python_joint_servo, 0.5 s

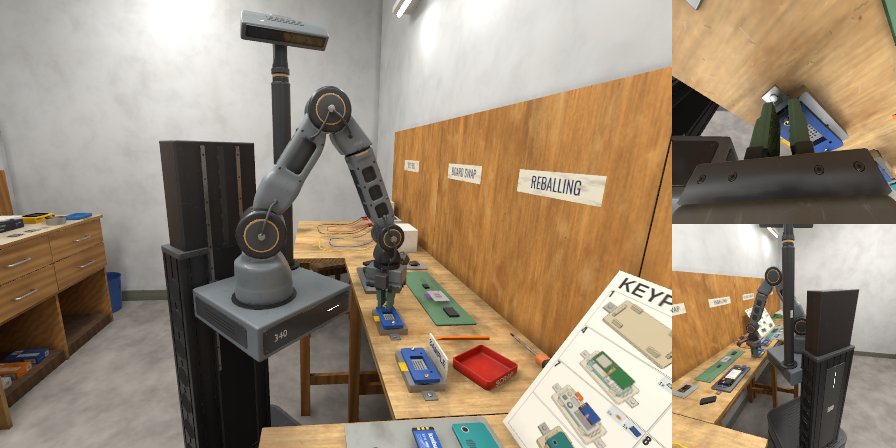R joints -53 23 135 -1 20 130, 254 257 38, 2 2 -100, 97 23 2, 14. Torso joints 487. Base. Camera 678 -438 434, -64 73 -22, 75 66 1
arm.servo_j([-0.925, 0.403, 2.353, -0.009, 0.358, 2.273])
arm.gripper.move(0.014)
torso.move(0.487)
base.move(0.000, 0.000, 0.000)

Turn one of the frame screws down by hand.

arm.servo_j([-0.913, 0.428, 2.308, -0.002, 0.389, 2.258])
arm.gripper.move(0.012)
